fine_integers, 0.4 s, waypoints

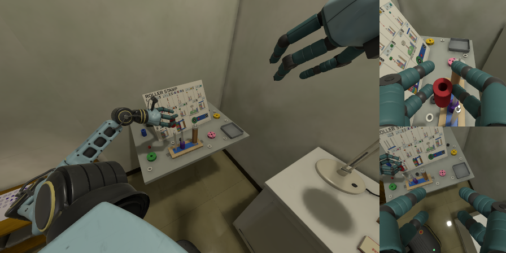R 447 75 532, 42 50 -76, 76 -65 0, 42, tips 19 -29 131, 19 29 131, -19 29 131, -19 -28 131. L 437 441 233, 88 -22 -41, -25 -97 0, 20, tips 19 18 131, 19 -18 131, -19 -19 131, -19 19 131. Base. Head 40 41. Camera 116 56 606, 57 49 -66, 65 -76 0
44710,7548,53227,-24483,-11275,-9123,4185,1858,-2913,13111,1857,2892,13125,-1857,2888,13130,-1857,-2850,13098,43655,44117,23320,25109,-3133,16229,2049,1857,1835,13118,1857,-1834,13099,-1857,-1936,13112,-1857,1943,13114,0,0,0,7060,7202

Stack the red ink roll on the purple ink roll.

44755,7541,53213,-24481,-11277,-9114,4180,1858,-2913,13108,1857,2898,13120,-1857,2800,13050,-1857,-2879,13104,45818,39911,23717,24286,-4701,15746,2094,1857,1852,13123,1857,-1887,13155,-1857,-1331,13007,-1857,1399,13001,3,14,0,7051,7205
